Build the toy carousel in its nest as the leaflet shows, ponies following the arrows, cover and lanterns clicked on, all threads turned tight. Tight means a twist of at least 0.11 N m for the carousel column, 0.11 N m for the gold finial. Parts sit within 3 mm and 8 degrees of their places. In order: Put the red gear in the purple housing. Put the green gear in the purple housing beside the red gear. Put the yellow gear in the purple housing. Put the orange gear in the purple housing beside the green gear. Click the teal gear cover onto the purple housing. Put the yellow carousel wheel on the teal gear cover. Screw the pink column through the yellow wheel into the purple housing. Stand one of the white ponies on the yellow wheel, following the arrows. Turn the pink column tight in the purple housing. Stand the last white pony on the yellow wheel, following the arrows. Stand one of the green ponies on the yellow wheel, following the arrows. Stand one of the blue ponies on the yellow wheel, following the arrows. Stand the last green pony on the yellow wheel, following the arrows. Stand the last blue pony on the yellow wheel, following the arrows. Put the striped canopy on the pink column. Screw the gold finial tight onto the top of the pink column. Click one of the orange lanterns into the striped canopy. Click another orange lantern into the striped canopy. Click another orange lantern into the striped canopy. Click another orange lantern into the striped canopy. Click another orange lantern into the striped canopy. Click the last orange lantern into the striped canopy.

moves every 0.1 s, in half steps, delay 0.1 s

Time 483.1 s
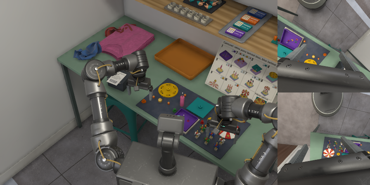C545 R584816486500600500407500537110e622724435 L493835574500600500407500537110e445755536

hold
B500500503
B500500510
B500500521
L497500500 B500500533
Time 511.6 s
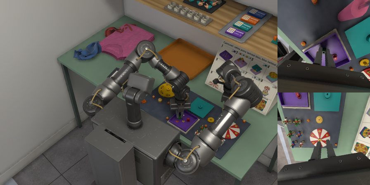C545 R609852565500600500547500588018e608764505 L547883576500600500600500504011e501778597

hold
hold
L499500498500500500510
L499500498500500500507
hold
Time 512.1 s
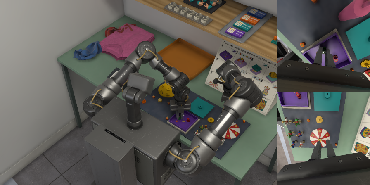C545 R609852565500600500547500588018e608764505 L548884576500600500600500504012e501779597

hold
hold
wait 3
R494508502 L500490500
R487520506500500500512 L500478500
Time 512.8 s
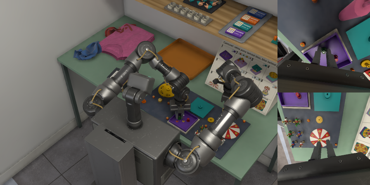C545 R609852565500600500547500588018e608764505 L547884576500600500600500504018e501779597

R473542511 L494458505
R461560515 L484444512
R449576520 L464446526500506500500
R443582522 L446458538500512500511
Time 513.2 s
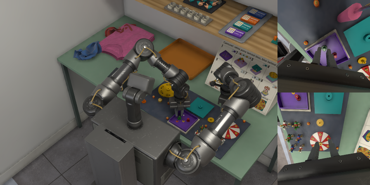C545 R604859567500600500547500588030e607768508 L546877577500600500600500504018e498774598

R449574520 L421480555500518500500e424472539
R460560517 L407498566500524500500e413482545
R473540511 L396510572500534500500e403496551
R482526506 L396514572498540501500e394518556
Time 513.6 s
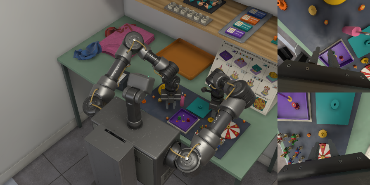C545 R595874571500600500547500588030e605777515 L533872587501600500600500492029e484768605

R492512503 L396514572500544500500e387526553
L398514570500546500500e387538548
L407512563501546502500e394528537
L421510555501542502500e410532528
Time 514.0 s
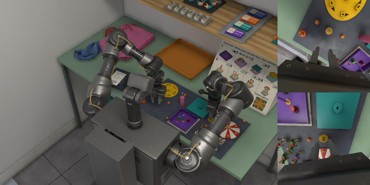C545 R592877572500600500547500588030e604780517 L513875600501600500593499464029e462772615

L436508545501534502500e424526519
L449506535500528500500e439522513
L466504524500518500500
L478502515500512500500
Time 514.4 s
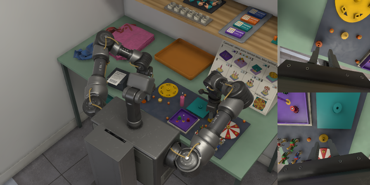C545 R592877572500600500547500588030e604779517 L499877610500600500582500443029e446778619

hold
hold
L500500500
hold
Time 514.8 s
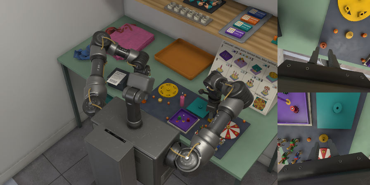C545 R593877572500600500547500588030e604779517 L496877612500600500579500438029e443778620

hold
R499508498 L500508503
R497516500 L500518503
R498530501 L500530503
R498536501 L501536502e506534508
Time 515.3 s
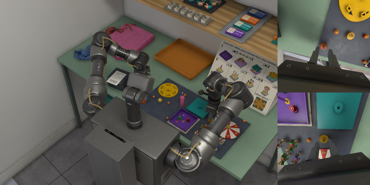C545 R592879571500600500547500588030e605780517 L496879612500600500579500439029e443779620

R500534500 L501532502e502536509
R500522500 L500524500e502530506
R500510500 Le498518504
hold
